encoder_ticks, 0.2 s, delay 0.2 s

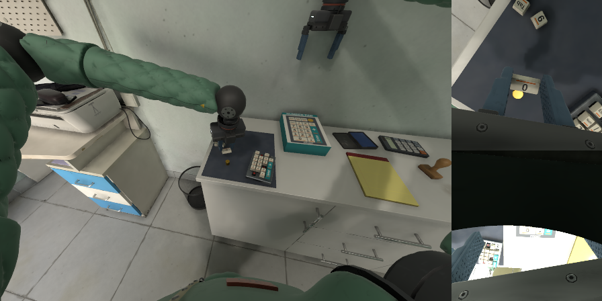R joints 131 57 -114 98 -68 98 -142, 741 -406 326, 0 0 -100, 0 -100 0, 110. L joints 106 23 -103 126 -93 80 -70, 567 -59 65, 20 3 -98, 14 -99 0, 34. Torso joints 463. Camera 142 -12 466, 71 -8 -70, -11 -99 0
3541,2700,752,3165,1279,3166,432,110,3259,2313,873,3480,986,2956,1256,34,463

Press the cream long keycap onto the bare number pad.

3541,2699,752,3165,1279,3167,433,110,3265,2243,880,3456,1072,3023,1773,28,463
